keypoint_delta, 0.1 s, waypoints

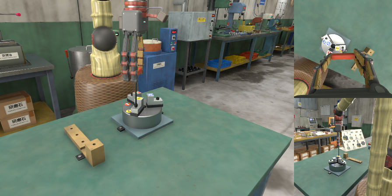R -33 173 585, -1 100 -1, -29 -1 -96, 79. Camera 388, 1 41 91, 100 -2 0

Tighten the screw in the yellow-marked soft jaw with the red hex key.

R501501498538499466459499539
